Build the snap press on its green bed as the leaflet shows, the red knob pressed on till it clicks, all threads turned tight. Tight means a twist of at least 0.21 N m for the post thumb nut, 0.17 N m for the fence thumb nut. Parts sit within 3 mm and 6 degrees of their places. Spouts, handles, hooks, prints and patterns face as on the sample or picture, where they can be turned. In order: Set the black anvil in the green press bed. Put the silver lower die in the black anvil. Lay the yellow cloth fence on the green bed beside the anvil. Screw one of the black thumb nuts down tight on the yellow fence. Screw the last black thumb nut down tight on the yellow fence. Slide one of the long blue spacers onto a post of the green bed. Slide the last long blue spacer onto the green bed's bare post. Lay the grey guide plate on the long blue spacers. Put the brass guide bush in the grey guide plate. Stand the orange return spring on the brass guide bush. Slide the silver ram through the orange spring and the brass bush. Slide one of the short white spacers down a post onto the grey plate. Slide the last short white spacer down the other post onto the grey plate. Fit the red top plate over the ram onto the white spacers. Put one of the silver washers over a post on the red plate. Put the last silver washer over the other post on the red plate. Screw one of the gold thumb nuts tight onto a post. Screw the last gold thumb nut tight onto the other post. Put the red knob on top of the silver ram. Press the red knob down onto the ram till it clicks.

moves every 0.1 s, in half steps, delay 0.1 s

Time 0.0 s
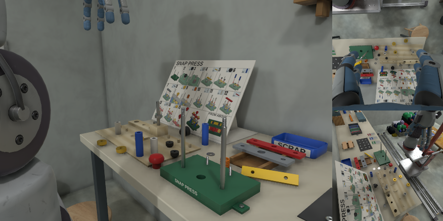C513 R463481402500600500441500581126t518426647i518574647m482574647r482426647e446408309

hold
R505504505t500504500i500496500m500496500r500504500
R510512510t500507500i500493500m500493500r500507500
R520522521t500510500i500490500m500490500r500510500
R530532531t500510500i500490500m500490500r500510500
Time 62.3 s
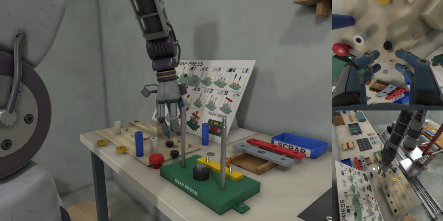C513 R505557423513599495532500595034t519475646i518525646m482525647r482475646e471427364

hold
R500500500
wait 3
R500510502500494500500
R501520504500488500500
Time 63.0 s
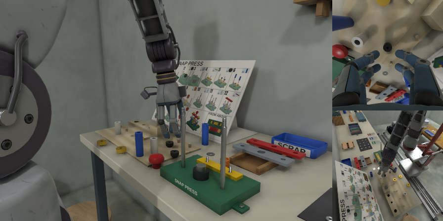C513 R505558423513599496532500595034t519475646i518525646m482525647r482475646e471427365

R501534504500486500500
R498536502500488500500
R500534500500492500500
R500520500
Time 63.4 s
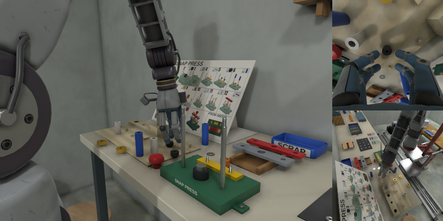C513 R505564423514599496524500597034t519475646i518525646m482525647r482475646e472430368

R500510500
hold
hold
hold
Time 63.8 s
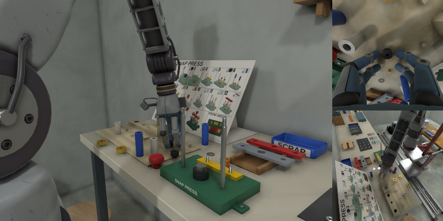C513 R505567423514599497522500597034t519475646i518525646m482525647r482475646e473431370

hold
R500502500t500502500i500497500m500496499r500503500
Rt500504500i500496500m500494499r500504500
Ri500496500m500495500
Rt500504500i500496500m500496500r500504500
Rt500504500i500496500m500496500r500504500
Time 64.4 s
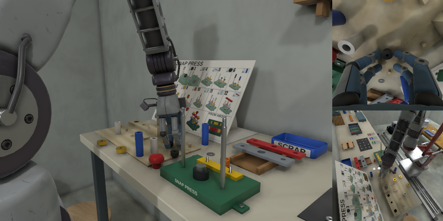C513 R505567423514599497522500597028t519478646i518522646m482521646r482478646e473431370

Ri500496500m500495500r500504500
Rt500504500i500496500r500504500
Rt500499500i500501500m500496500r500504500
Ri500501500m500496500r500504500
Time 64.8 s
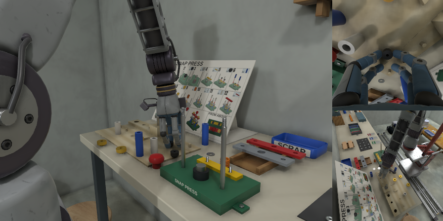C513 R505567423514599497522500597021t519482646i518519647m482516646r482483646e473431370

Rm500496500r500504500
Rm500496500r500504500
Rm500495500r500504500
Rm500495500r500504500
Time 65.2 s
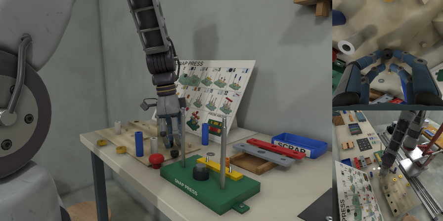C513 R505567423514599497522500597024t519480646i518520647m482511646r482488646e473431370

Rm500495500r500504500
Rm500495500r500504500
Rr500504500
Rr500505500
Rt500504499i500492498m500493497r500506497
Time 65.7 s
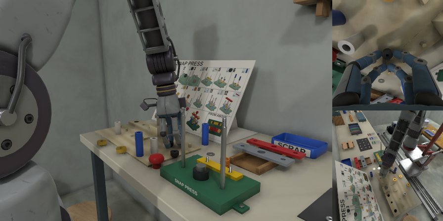C513 R505567423514599497522500597024t519480646i518520647m482506647r482492647e473431370

Rt500500501i500498500m500498500r500502500
Rt500499500m500498499r500502499
Rt500505498i500493497m500491495r500509496
Rt500511496i500485494m500483491r500517492
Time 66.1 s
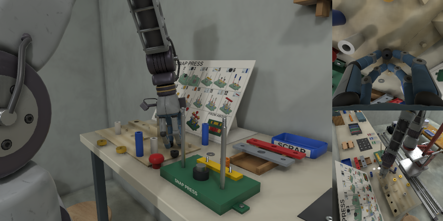C513 R505567423514599497522500597022t519480647i518518647m482506647r482492647e473431370

Rt500514495i500481492m500479489r500521489
hold
hold
R504486499
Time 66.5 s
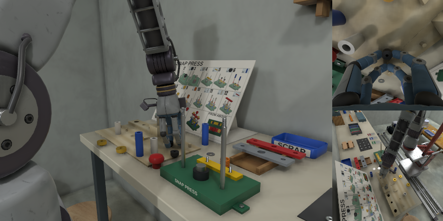C513 R505567423514599497522500597018t519482646i518516646m482504646r482494646e473431370

R511470496
R532458486
R554460471500498500500
R568466452
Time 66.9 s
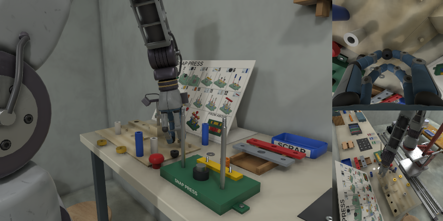C513 R507563423514599497522500597018t519482646i518516646m482504646r482494646e473429367

R570470431498496500500
R558472411498496500500
R544472398498494500500
R532474392
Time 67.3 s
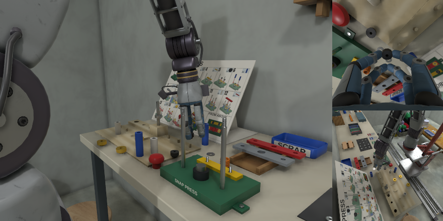C513 R521556410513599497520500598018t519482646i518516646m482504646r482494646e477424357

R527478395500496500500
R519492409
R515506428
R510520455
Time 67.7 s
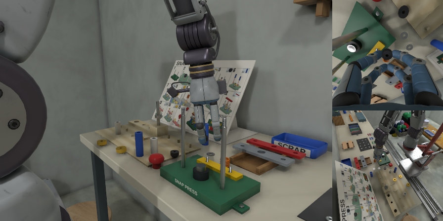C513 R526551389513599498517500599018t519482646i518516646m482504646r482494646e477418343

R504520479
R499516494
R500506500
hold
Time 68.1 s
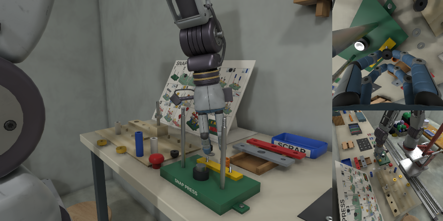C513 R527555383513599498517500599018t519482646i518516646m482504646r482494646e478418342

hold
hold
R500502500
R500504500
R498508500
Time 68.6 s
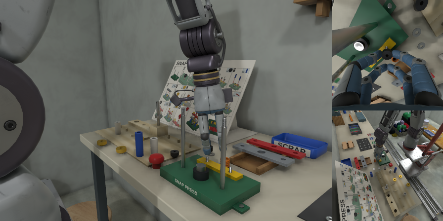C513 R528555383513599497517500599018t519482646i518516646m482504646r482494646e479419342

R498510500500500498500
R498510500
R500510500
R500512500
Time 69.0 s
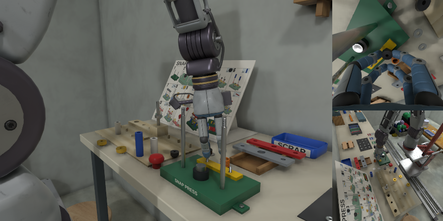C513 R527557383514599497517500599018t519482646i518516646m482504646r482494646e479419343

R500512500
R500512500
R500500500
R500492500
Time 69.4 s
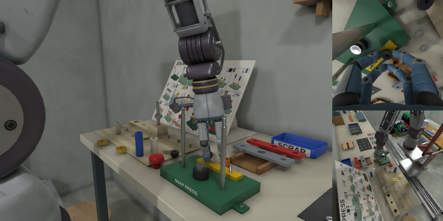C513 R527559383514599497517500599018t519482646i518516646m482504646r482494646e481420345

hold
hold
hold
hold
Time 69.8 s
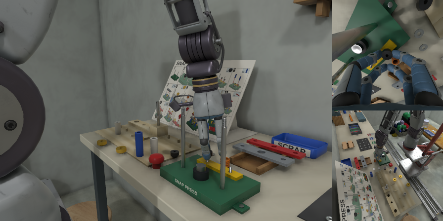C513 R527558383514599497517500599018t519482646i518516646m482504646r482494646e480420344

hold
R500496500498500502500
R500494500
R500498500
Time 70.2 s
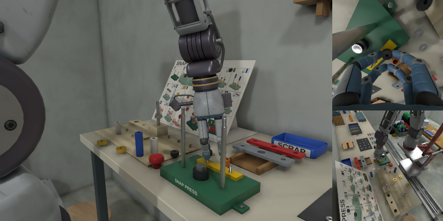C513 R527558383513599497517501599018t519482646i518516646m482504646r482494646e480420344

R500506500
R500512500
R500514500
R500514500
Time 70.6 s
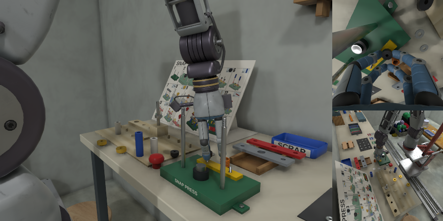C513 R527559383513599496517501599018t519482646i518516646m482504646r482494646e481420345

R500512500
R500508500
hold
R500500500
hold
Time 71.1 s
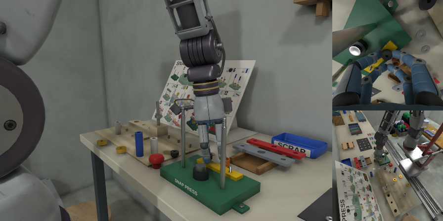C513 R527561383513599497517501599018t518482646i518516645m482504646r482494646e482421346

hold
hold
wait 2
R500500498496528499500i500484495
R497500494491562498500
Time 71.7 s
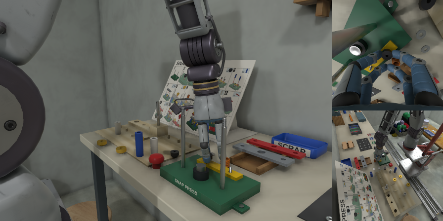C513 R527560383513599496517501599018t518482646i518516645m482504646r482494646e482421346

R495500493489594494500t500511496i500485495m500482491r500519491
R492500491486612492500
R490500492486622492500i500486495r500518491
R489500494487626494500m500482491
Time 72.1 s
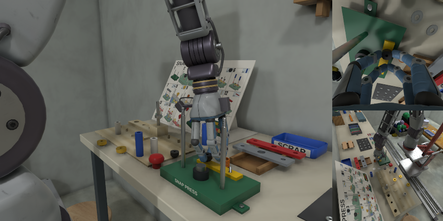C513 R526560381510598483567506574018t518482646i518516646m482504647r482494647e483423349

R487500496489626496500i500487495
R485502499491626496500
R486502501491626498500
R487500505492628500500
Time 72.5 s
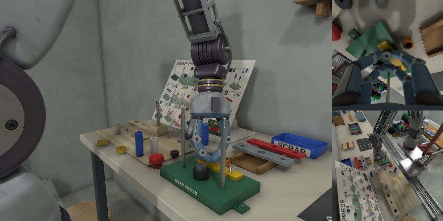C513 R524560380493596473600506497018t518482646i518516646m482505647r482494647e487426352

R489502506492626500500
R490502510494626499500
R492502512494626499500
R494502513494626499500
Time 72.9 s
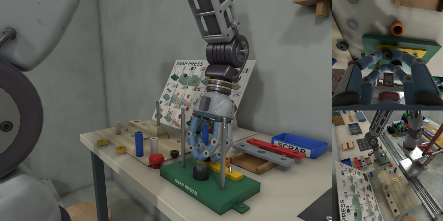C513 R521560381474595483562502421018t518483646i518517646m482505647r482494647e492428350

R498502513492626500500
R501502514494626499500
R503502514494626499500
R504502511494626499500
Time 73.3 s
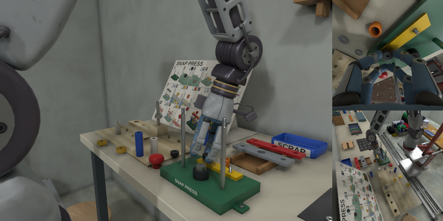C513 R520560384469595504479497402018t518484646i518518646m482505647r482494647e493426345

R506502511492626500500t500509496i499484494m500483491r500517491
R508502509492618500500
R505502505496578499500
hold
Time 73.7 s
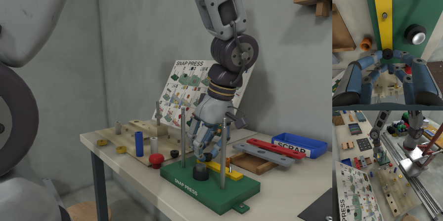C513 R522560387482596521413494452018t518483645i518517646m482505647r482494647e489422341

hold
hold
R500500502500500500500t500505499i499492498m500491496r500509496
Rt500501500i500499500m500499500r500501500
R500498502t500499500i500501500m500501500r500499500
